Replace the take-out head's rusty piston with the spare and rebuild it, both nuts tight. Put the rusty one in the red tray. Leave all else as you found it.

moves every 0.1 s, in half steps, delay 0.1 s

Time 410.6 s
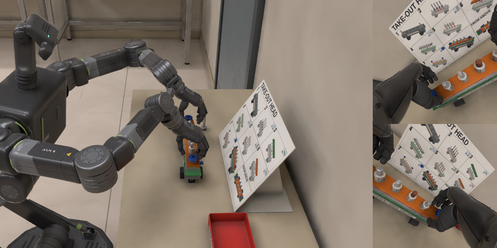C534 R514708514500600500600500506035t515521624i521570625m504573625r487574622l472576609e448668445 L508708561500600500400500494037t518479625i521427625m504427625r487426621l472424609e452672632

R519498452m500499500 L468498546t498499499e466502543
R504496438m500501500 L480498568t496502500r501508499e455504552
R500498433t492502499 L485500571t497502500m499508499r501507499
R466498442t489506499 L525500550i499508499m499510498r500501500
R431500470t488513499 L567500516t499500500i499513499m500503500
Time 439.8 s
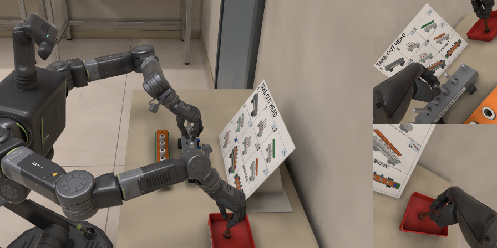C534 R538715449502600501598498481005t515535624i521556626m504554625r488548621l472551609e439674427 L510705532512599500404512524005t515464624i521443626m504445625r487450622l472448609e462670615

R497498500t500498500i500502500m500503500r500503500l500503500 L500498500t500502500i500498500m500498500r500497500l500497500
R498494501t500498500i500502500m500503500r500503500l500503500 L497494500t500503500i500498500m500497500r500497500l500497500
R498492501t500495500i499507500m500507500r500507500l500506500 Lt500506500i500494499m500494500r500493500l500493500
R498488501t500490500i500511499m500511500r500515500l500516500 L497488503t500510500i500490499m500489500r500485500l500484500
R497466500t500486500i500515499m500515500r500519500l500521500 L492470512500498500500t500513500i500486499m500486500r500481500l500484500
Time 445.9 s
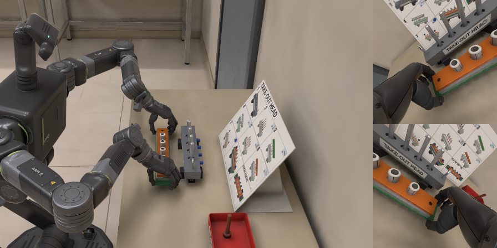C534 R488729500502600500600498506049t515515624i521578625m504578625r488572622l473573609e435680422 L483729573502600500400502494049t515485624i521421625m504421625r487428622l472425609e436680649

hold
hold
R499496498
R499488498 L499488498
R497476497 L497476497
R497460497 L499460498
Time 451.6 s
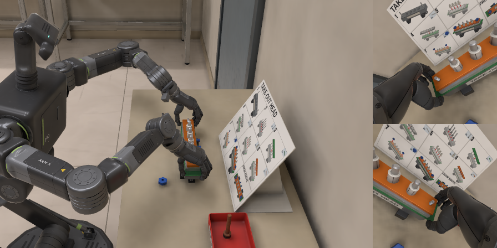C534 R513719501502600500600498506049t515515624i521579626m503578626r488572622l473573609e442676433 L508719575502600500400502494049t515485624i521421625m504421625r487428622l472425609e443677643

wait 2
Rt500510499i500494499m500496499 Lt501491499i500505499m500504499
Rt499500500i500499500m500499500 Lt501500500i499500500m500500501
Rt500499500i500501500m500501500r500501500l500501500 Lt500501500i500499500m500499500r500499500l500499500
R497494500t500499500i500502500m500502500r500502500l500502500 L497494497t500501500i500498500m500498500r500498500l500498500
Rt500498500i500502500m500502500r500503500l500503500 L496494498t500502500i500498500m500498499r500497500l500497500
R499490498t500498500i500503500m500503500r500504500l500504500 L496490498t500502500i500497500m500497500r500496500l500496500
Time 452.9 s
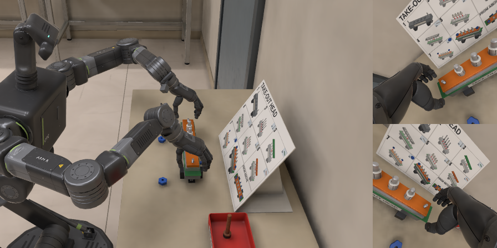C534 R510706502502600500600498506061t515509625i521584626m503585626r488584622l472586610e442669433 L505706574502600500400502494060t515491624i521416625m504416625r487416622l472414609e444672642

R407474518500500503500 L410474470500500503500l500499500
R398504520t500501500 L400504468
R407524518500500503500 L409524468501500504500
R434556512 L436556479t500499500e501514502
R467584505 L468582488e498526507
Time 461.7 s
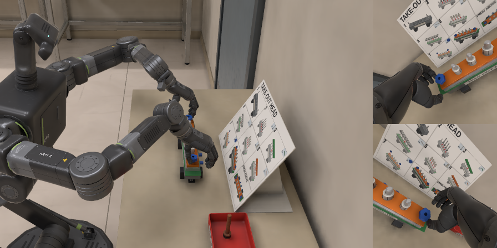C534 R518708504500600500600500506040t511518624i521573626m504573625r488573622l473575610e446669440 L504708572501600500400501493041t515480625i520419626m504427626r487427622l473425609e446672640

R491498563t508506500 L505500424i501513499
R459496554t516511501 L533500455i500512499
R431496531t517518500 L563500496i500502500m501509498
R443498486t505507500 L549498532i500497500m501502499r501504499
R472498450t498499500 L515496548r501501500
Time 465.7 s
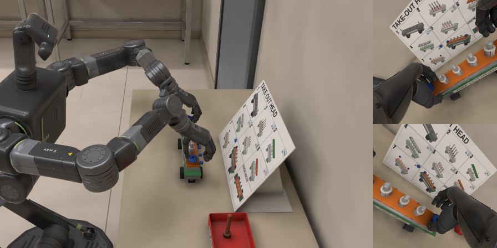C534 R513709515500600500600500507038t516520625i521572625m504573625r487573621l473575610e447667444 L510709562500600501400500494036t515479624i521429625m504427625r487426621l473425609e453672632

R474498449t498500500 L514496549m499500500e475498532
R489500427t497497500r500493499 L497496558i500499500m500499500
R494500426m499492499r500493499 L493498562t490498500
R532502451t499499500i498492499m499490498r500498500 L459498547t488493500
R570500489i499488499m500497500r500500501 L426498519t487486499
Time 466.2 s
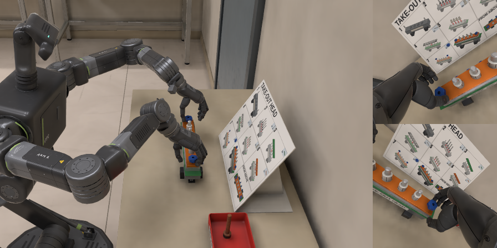C534 R508708502501600500600499506040t516521624i521579626m504573625r487572621l473575610e442668433 L512709573500600500400500493045t519488625i521427625m504428625r487427621l473425609e446673640

R559500525i500496500m500501500r500501500 L442500476t496494499
R519498547i500500501r500501500 L482500446t499499500
R498498555i500501500 L502500424t502501500e548490448
R492498560t510504501i500501500 L504500419i501509499
R461496553t515511501 L532498454i501509499
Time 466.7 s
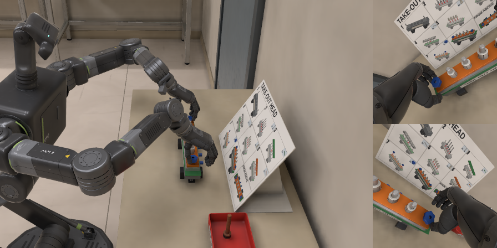C534 R517709509500600499600500506049t503509623i521572625m504573625r487573622l473575610e447668444 L506709565501600501400501493041t514479624i521425625m503420626r487426621l473425609e451671634

R433496529t514517500 L561500497i500502500m501507499
R443498483t503506499 L547498533i500499501m500502500
R474498449t498500500 L512498548
R489500427t497497500r500493499 L496496559i500499500m500499500
R491500426m499492499r500493499 L496498562t491498500
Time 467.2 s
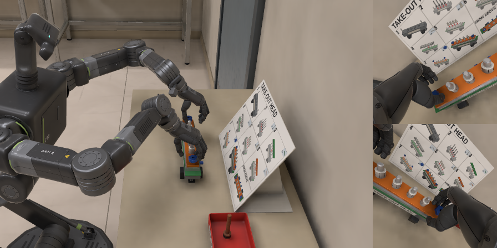C534 R508708510501600500600499507041t517523624i521575626m505582626r487576622l473575610e444668436 L514709567500600500400500494040t526483624i521427626m504428625r487427621l473425609e450673636

R510500451t499499500i498492499m500490498r500498500 L481498548t486493500
R531500487i498487499m500497500r500501500 L467498520t487485499e479494521
R531500502r500501500 L467500499t496493499
Ri500499500m500501500r500501500 Lt501499500
R500498497i501502500m500501500
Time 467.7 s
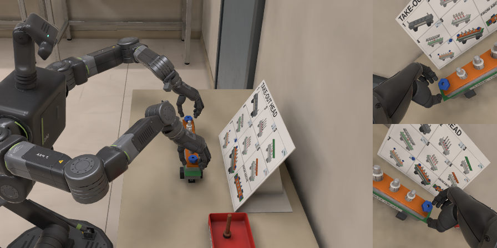C534 R513709502500600500600500506035t515521624i520571625m504572625r487573621l473575610e443668435 L509709574500600500400500494035t512477624i521427625m504427625r487427621l473425609e445672641

hold
Lt501501500
hold
R502498499 L494498500
R521498497 L476498500
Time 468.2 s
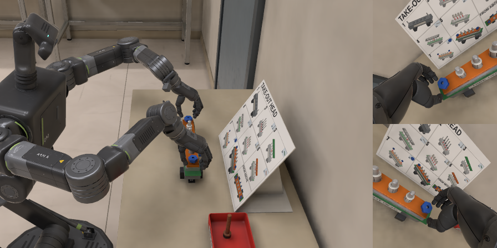C534 R513709502500600500600500506037t515521624i521573625m504573625r487573621l473575610e443668435 L508709574500600500400500494037t515479624i521427625m504427625r487427621l473425609e445672641

R537498500 L459498496
R526498520 L471498472
R501498544 L495498446
R495498558 L505498424i501504500
R490498562t510502501 L507498422i502510499
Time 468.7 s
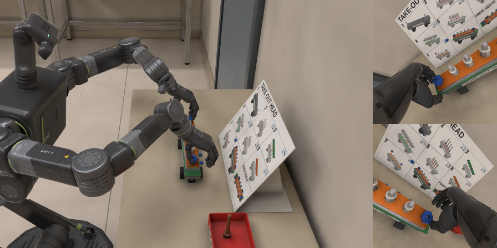C534 R518709507500600499600500506043t501515623i521573625m504573625r487573621l473575610e446668442 L505709567500600501400500493043t515479624i521421626m503421626r487427621l473425609e448672637

R456496557t518507501 L533498455i501510499m501507499
R428496536t521515501 L560498498i500502500m501508499e517498477
R443498486t507508499 L549498535i500499500m500502500e495498507
R474498449t498501500 L516498549
R489500427r500493499 L497498558m500499500
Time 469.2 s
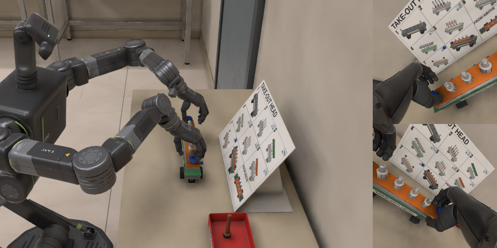C534 R508709512501600500600499507039t519523624i521573625m505580626r487579622l473575610e445667439 L514709566500600500400500494038t523482625i521428625m504428625r487427621l473425609e451672634

R495500425t496498500m499492499r500493499 L493498562t491497500m500499500
R532502451t498499500i498493499m499490498r500498500 L460498548t489492500
R570502489i498487499m500497499 L428498518t488486498
R558500524i499495500m500501500r500501500 L441500475t497495499
R518498545i500499500 L481500445t499500500e529492469
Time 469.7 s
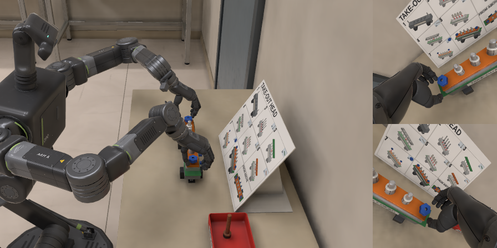C534 R517709504500600500600500506037t513520624i521571625m504572625r487573621l473575610e445668438 L504709574501600500400501493036t513477624i521424625m504427625r487427621l473425609e444673642

R498498555i500502500 L502498424t502502501
R492498560t510504501 L505498421i501509500
R461496553t515511501 L533498453i501510500
R433496527t514517500 L562500491i500502500m501509498
R443498480t503506499 L549498529i500499500m500503500
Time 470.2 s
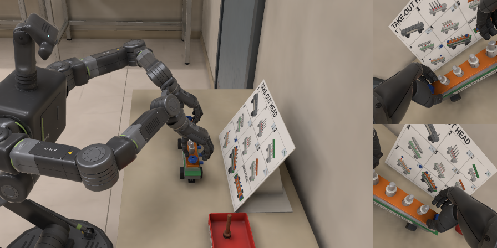C534 R511709515500600500600500506036t518522624i521573625m504573625r487573621l473575610e447667444 L511709563500600500400500494036t514479625i521429625m504427625r487426621l473425609e453672632

R472498447t498500500 L514496549m500501500
R488500428t496497500m500499500r500493499 L496496559m500499500
R495500427m499491498r500494499 L491496563t491498499e465500542
R533500453i499491499m500490498r500499500 L458498550t486497499e459496547
R569500491i499488499m500498499 L426498527t483491499
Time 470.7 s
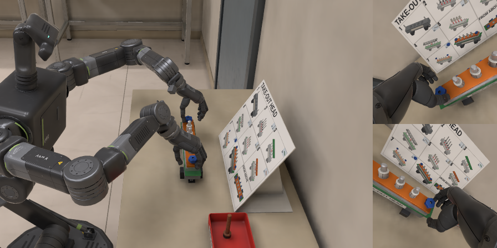C534 R510709501501600500600499506037t515521624i521575625m504572625r487572621l473575610e442668433 L510709573500600500400500493042t520484625i521427625m504427625r487427621l473425609e446672640

R558500529i500497500m500501500 L443500480t491493499
R521500548i500500501m500502501 L484500445t497499500
R500498555 L504500422t500500501
R492498560t511505501i500501500 L506498418i502508499
R459496554t518510502 L532498451t502500500i502510499
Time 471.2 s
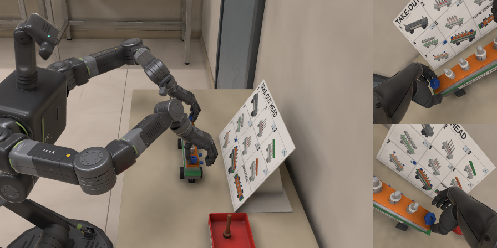C534 R517709510500600499600500506049t500508623i521572626m504573625r487573621l473575610e447668444 L506709564500600501400500493040t514479625i521426625m503421626r486423622l473425609e451672635

R430496535t522517501 L560498496t501500500i501502500m501508499
R441498487t507509500 L550498533i500499500m500502500e495498507
R474498449t498501500 L514496549
R489498427t495498500 L497496558m500499500
R491498420t496497500m499493499r500492499 L496498562t490498499
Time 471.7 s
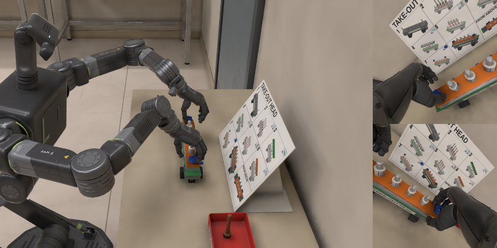C534 R508709509501600501600499508042t517523625i523577626m505582627r487575622l473575610e444668436 L514709568500600499400500494039t531482625i521428625m504428625r487427621l473425609e450672636

R512500444m499488498r500498500 L480498547t485497500
R531500481i496486499 L464496523t482489499
R529498528m500500499r500501500 L470498481t487488498
R513498542i500499500m500502500 L489498460t497497499
R501498531 L498496462t501501500
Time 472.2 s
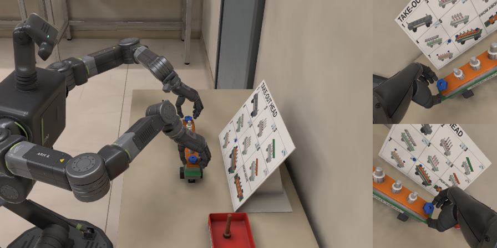C534 R512709507500600500600500506036t515520625i521571625m504572625r487573621l473575610e445668438 L509709571500600500400500494034t511477623i521427625m504427625r487427621l473425609e447673638

Lt504502501
Ri500501500
R494496500
hold
Rt500506500i500495500m500495500r500495500l500496500 Lt500495500i500504500m500505500r500505500l500505500
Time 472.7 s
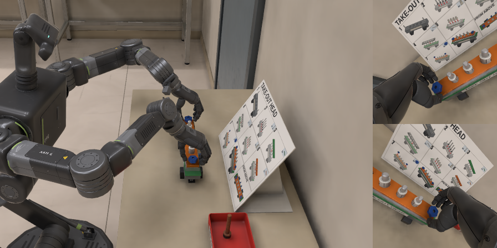C534 R512709508500600500600500506037t515520625i521573625m504573625r487573621l473575610e445668439 L509709568500600500400500494036t515479624i521427625m504427625r487427621l473425609e449673637

R499498498l500491500
Rt500506500i500495500m500495500l500496500 L497498497t500495500i500504500m500505500l500505500
Rt500501500i500495500m500495500r500495500l500495500 Lt501500500i500504500m500505500r500504500l500505500
Rt500505499i500498500m500499500r500495500l500497500 Lt500501500i500504500m500504500r500504500
Rt502521493i500491497m500497498 Lt500499500i500499500m500501500r500504500l500504500
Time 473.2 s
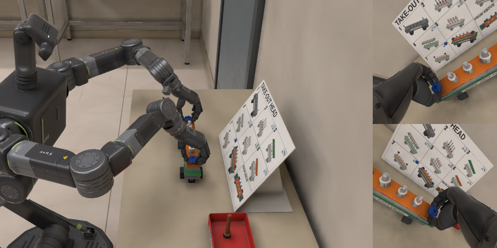C534 R512709508500600500600500506027t515525625i521567626m504566625r487565621l472567610e445668439 L509709568500600500400500494027t515476625i521433625m504434626r487434621l473433609e449673637

Rt504535486i499484494m500493497 Lt501483496i500506498m500503498r500503500l500503500
Rt504539483i499481493m500491496 Lt503469489i500514495m500507496
Rt504538482i499479492m501489496r500499500l500499500 Lm500508497
Rt504538482i499478492m501488496r500498500l500498500 Li499515496m501509497r500502500l500501500
R503496497500510500500t503536484i500479493m501489496 L502496499500510500500t503470488i499517495m501511497
R503496497500526500500t503533486i500480493 L502496499500526500500t503467486i499519494m501512496
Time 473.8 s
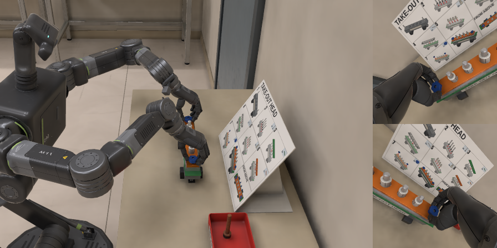C534 R512709508500600500600500506022t516529624i520566625m504566625r487562621l472564610e445668440 L508709568500600500400500494022t515471624i521434625m504434625r487438621l472436609e448673637

R502496496500538500500t502530488i500482494m501491497 L500498500500538500500t503466485e482498519
R500496497502542499500t503527490i498486495m500492497 L499498498499542498500t501470488i499517494m501510496
R502496496502544499500t504523492i498488496 L499498498499544498500t499474490i499515495m501508497
R502496496500544500500t506520494i499489497m500492498 L499498496500544500500t496477492i499513496m500507497
R500496494500536500500t508519495i499490498m501493498e512502532 L499496496500536500500t495479493m500506498
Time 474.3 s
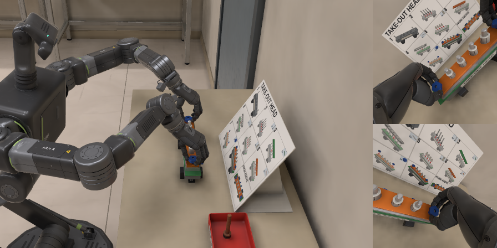C534 R512709509500600501597500474022t510529624i521565625m503567625r487562621l472564610e448665447 L508709569500600500403500526022t520471624i521434625m504435625r487439621l472436609e444673642

R500496494500522500500t509518495i499492498 Lt493480493i499512496
Rt510518495 Lt493481494i499511497m501505498
Rt510516496i498494498m500494498
Lt493481494
Rt510518495i498492498m500493498 L500498500500504500500t493481494i500510497
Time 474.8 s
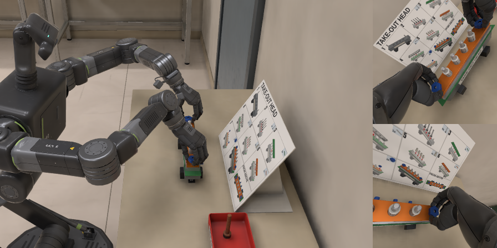C534 R512709509500600501593500463023t511528624i522565625m504567625r487562621l472564610e449666449 L508709568500600500407500538022t519472624i521434625m503435625r487439621l472436609e443674643

Rt510520494 L498498501500516500500t493480493
Ri499491497 L498498501500528500500t492479493i500511497m501506498
L500496500500536500500t492477492m501507498
Rt510519494 L500496500500540500500t492475491i500512496m501508497
L499498498500540500500t494476491m501507497
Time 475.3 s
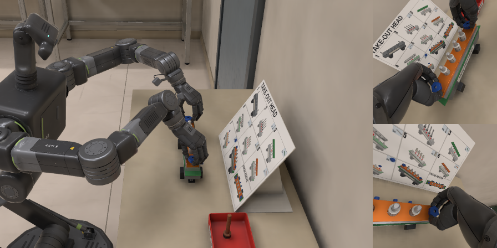C534 R512709509500600500593500463023t513528624i522565625m504567625r487562621l472564610e449666449 L508709568500600500418500558022t517472624i521434625m503435625r487439621l472436609e442675644

L499498498499536498500
Rt510521493i498491497m500493497 L499496498499524498500t493477492
L497496497500512500500
hold
Rt510523493i498489497
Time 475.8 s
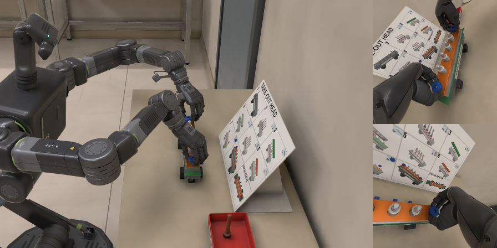C534 R512709509500600500593500463023t514528624i521565625m504566625r487562621l472564610e449666449 L508709569500600500429500571022t517472624i522434625m503435625r487439621l472436609e442676644

Rt510524492
Rt505512497i499494499m500496499 Lt496489497i499506499m501503499
Rt499500500i501500500m500499500 Lt501500500i500501500m500501500
R499494496t500499500i500501500m500501500r500501500l500501500 L497494497t500501500i500499500m500499500r500499500l500499500
Rt500499500i500502500m500502500r500502500l500502500 Lt499501500i500499500m500498500r500498500l500498500
R497494497t501499500i500502500m500503500r500503500l500503500 L499494498t499501500i500498500m500498500r500497500l500497500
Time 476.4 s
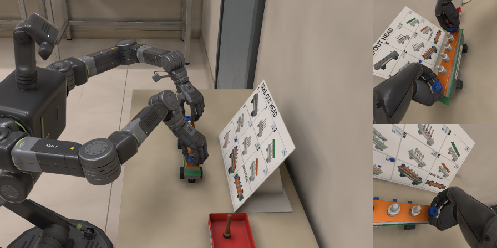C534 R513709508500600500593500462027t513525624i522567625m503567625r487562621l472564610e448666448 L508709568500600500429500571026t518474625i522433625m503434625r487438621l472436609e442676644

Rt500499500i500503500m500503500r500504500l500504500 L499494498t499502500i500497500m500497500r500496500l500496500
R497486500t501492500i500508500m500508500r500512500l500512500 L497482500t498509499i500491500m500492500r500487500l500487500
R497474500t501486499i500514500m500513500r500514500l500516500 L497458500t498515499i500486500m500487500r500483500l500486500e503482497
R497462497t501486500i500514500m500513500r500515500l500517499 L497442503502496499500t498514500i500486500m501486500r500483500l501486500e503470495
R496456495r500511500 L492440507502492499500t499508500i500492500e500472497
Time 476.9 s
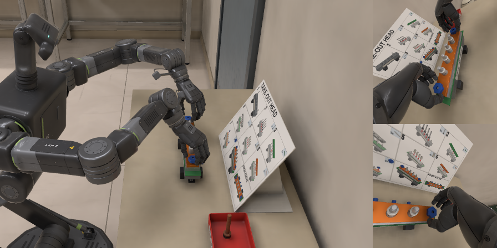C534 R513705508500600500592500462049t514515624i522578626m503579625r487576621l472580610e448664449 L509703568500600499429500571049t516486624i522421625m503423625r487422621l472421609e442673643

R495452494500498500500t501497500 L489450512500482500500l500495500e496480501
R494460490500494500500i499501500 L489466515500472500500l500497500
R494464484499488498500 L492474515500464500500
R491472481500482500500 L489482515500462500500l500499500
R489476478500478500500m501500500 L488482516500462500500
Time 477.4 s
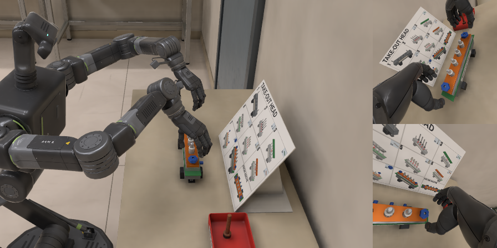C534 R512696506500600500594500467060t515510624i521585625m503584625r487585621l472587609e446659446 L507694572500600500416500554060t515491624i522416625m504416625r487415621l473413609e440669645

R489478475500476500500 L488482516500462500500
R488478474500476500500 L487482519500462500500
R486480472500476500500 L487484519501462502500
R486480472500476500500 L487482519503462500500
R488480474500476500500 L488482516502462499500
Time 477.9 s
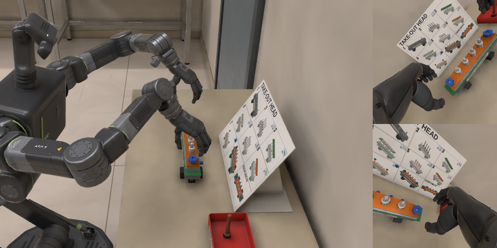C534 R509691500500600500599500487060t515510624i521585625m504584625r487585621l472587609e442659436 L504690577500600500403500524060t515491624i522416625m504416625r487415621l473413609e439667646

R488480474502476499500 L486482517500462500500
R488482474500476500500 L487482519500462500500e502482496
R489484478500482500500 L489486515500472500500
R494490487 L492492507503486500500
hold
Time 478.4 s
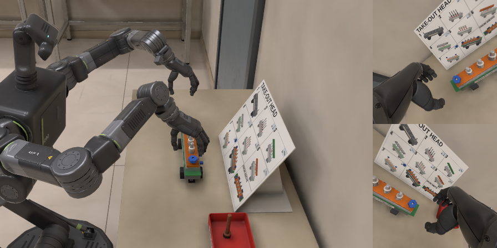C534 R507687494500600500600500505060t515510624i521585625m504584625r487585621l472587609e438660429 L502687581500600499400500495060t515491624i522416625m504416625r487415621l473413609e439664645

L499498498500500500500
hold
hold
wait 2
L496498498
R496498498
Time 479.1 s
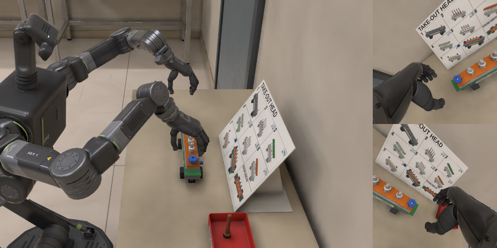C534 R507687494500600500600500506060t515510624i521585625m504584625r487585621l472587609e438660429 L502687581500600500400500494060t515491624i522416625m504416625r487415621l473413609e439664645

hold
hold
hold
hold
hold
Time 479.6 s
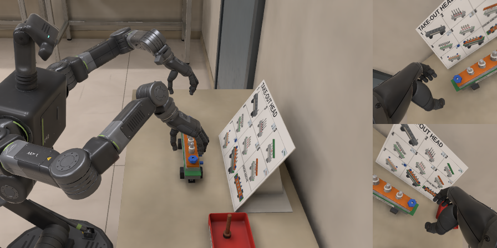C534 R507687494500600500600500506060t515510624i521585625m504584625r487585621l472587609e438660429 L501687581500600500400500494060t515491624i522416625m504416625r487415621l473413609e439664645

hold
hold
hold
hold
hold
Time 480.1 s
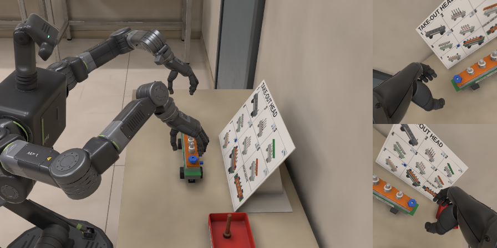C534 R507687494500600500600500506060t515510624i521585625m504584625r487585621l472587609e438660429 L501687581500600500400500494060t515491624i522416625m504416625r487415621l473413609e439664645

done
